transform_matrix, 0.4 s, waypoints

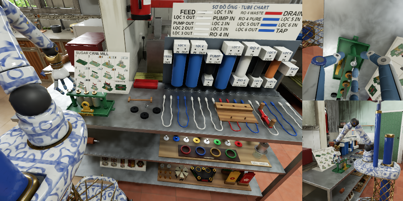R 423 153 140, 1 -1 -100, 97 -26 1, 49, tips 0 -31 147, 27 15 147, -27 24 147. Base. Camera -315 -447 649, 80 9 -59, 11 -99 0
matrix: 0.257 0.966 0.011 0.423 0.966 -0.257 -0.009 0.153 -0.006 0.013 -1.000 0.140; gripper: 0.049; thumb: 0.000 -0.031 0.147; index: 0.027 0.015 0.147; middle: -0.027 0.024 0.147
base: 0.000 0.000 0.000

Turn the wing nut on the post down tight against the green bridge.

matrix: 0.260 0.966 0.009 0.432 0.966 -0.260 -0.009 0.149 -0.007 0.011 -1.000 0.139; gripper: 0.047; thumb: 0.000 -0.032 0.147; index: 0.027 0.016 0.147; middle: -0.027 0.016 0.147
